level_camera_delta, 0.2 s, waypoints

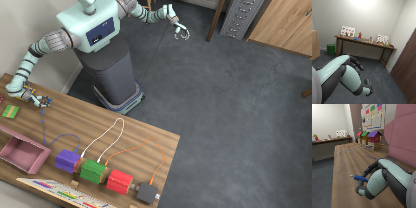R -666 1150 493, 71 64 29, 38 0 -92, 3, tips 15 25 91, 16 44 92, 5 37 54. L 167 1009 863, -5 53 -85, -100 0 5, 17, tips 14 -19 90, 14 -60 92, 5 -37 63. Base. Camera 1210, 0 92 38, 100 0 0

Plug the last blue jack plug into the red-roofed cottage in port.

R500490500500500499497t500511495i503488492m500501499 L500500500500500500501t500501500i500500500m500500501 B500500500
